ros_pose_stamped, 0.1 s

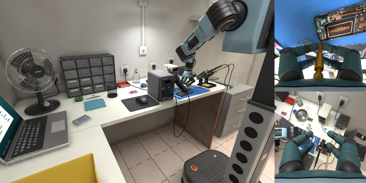R 470 -222 1168, 58 27 -77, 42 -91 0, 35, tips 19 -26 131, 19 26 131, -19 26 131, -19 -26 131. L 457 -38 788, 0 0 -100, 14 99 0, 4, tips 19 10 109, 19 -10 109, -19 -6 107, -19 6 107. Base. Camera -353 844 1214, 82 -41 -39, -46 -89 -2
right_pose: {position: {x: 0.4702, y: -0.2217, z: 1.1683}, orientation: {x: -0.918, y: -0.202, z: -0.332, w: 0.075}}
right_gripper: {position: 0.0348}
right_thumb: {thumb_x: 0.0186, thumb_y: -0.0255, thumb_z: 0.1310}
right_index: {index_x: 0.0186, index_y: 0.0255, index_z: 0.1310}
right_middle: {middle_x: -0.0186, middle_y: 0.0256, middle_z: 0.1309}
right_ring: {ring_x: -0.0186, ring_y: -0.0260, ring_z: 0.1309}
left_pose: {position: {x: 0.4573, y: -0.0379, z: 0.7883}, orientation: {x: -0.069, y: -0.998, z: 0.001, w: 0.002}}
left_gripper: {position: 0.0043}
left_thumb: {thumb_x: 0.0186, thumb_y: 0.0104, thumb_z: 0.1091}
left_index: {index_x: 0.0186, index_y: -0.0101, index_z: 0.1092}
left_middle: {middle_x: -0.0186, middle_y: -0.0055, middle_z: 0.1075}
left_ring: {ring_x: -0.0186, ring_y: 0.0058, ring_z: 0.1072}
base: {forward: 0.0000, left: 0.0000, turn_left: 0.000}

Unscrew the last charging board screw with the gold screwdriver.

right_pose: {position: {x: 0.4701, y: -0.2218, z: 1.1683}, orientation: {x: -0.918, y: -0.202, z: -0.333, w: 0.075}}
right_gripper: {position: 0.0344}
right_thumb: {thumb_x: 0.0186, thumb_y: -0.0253, thumb_z: 0.1309}
right_middle: {middle_x: -0.0186, middle_y: 0.0256, middle_z: 0.1310}
right_ring: {ring_x: -0.0186, ring_y: -0.0267, ring_z: 0.1308}
left_pose: {position: {x: 0.4566, y: -0.0378, z: 0.7866}, orientation: {x: -0.073, y: -0.997, z: 0.000, w: 0.002}}
left_gripper: {position: 0.0000}
left_thumb: {thumb_x: 0.0186, thumb_y: 0.0083, thumb_z: 0.1081}
left_index: {index_x: 0.0186, index_y: -0.0071, index_z: 0.1072}
left_middle: {middle_x: -0.0186, middle_y: -0.0035, middle_z: 0.1065}
left_ring: {ring_x: -0.0186, ring_y: 0.0038, ring_z: 0.1062}
base: {forward: 0.0001, left: 0.0000, turn_left: 0.000}
